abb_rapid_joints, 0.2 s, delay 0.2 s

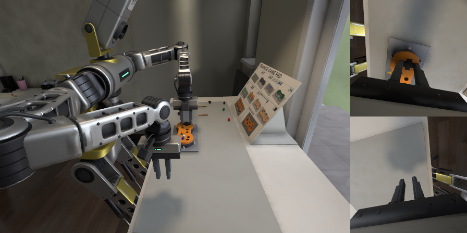R joints 113 84 -121 139 -94 83 -35, 282 -295 82, 0 0 -100, -100 1 0, 20. L joints 99 31 -110 121 -91 73 -2, 340 85 58, 0 0 -100, 100 -1 0, 29. Torso joints 385. Base. Camera 375 -712 470, -10 90 -43, 99 8 -7
T_ROB_R: MoveAbsJ [112.9,83.7,-120.8,138.6,-94.4,82.7,-34.9], vmax, fine, tool0;
T_ROB_R: g_MoveTo 19.8;
T_ROB_L: MoveAbsJ [99.0,31.0,-110.4,120.6,-91.4,72.5,-2.4], vmax, fine, tool0;
T_ROB_L: g_MoveTo 28.8;
Set_torso [384.7];
Set_base [0.0,0.0,0.0];

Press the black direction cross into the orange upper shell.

T_ROB_R: MoveAbsJ [112.9,83.4,-120.8,138.3,-94.2,82.7,-35.0], vmax, fine, tool0;
T_ROB_L: MoveAbsJ [97.3,30.6,-111.4,119.8,-93.3,71.4,-2.3], vmax, fine, tool0;
T_ROB_L: g_MoveTo 0.0;
Set_base [0.1,0.0,0.0];
